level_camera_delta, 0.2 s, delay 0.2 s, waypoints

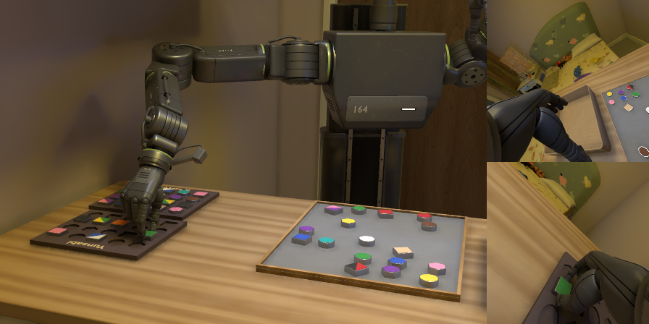R -173 391 1116, 0 100 0, -37 0 -93, 14, tips 11 21 104, 12 57 106, 5 37 55, -8 35 50, -18 34 45. L 423 42 1145, 0 100 0, -5 0 100, 81, tips 13 10 103, 18 -89 104, 3 -90 105, -11 -90 102, -24 -88 86. Base. Camera 415, 0 23 97, 100 -1 0

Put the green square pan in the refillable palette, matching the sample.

R499500500500500500502t500499500i500502500m500500501r500500500l501499501 L501500500500500500500 B500500500
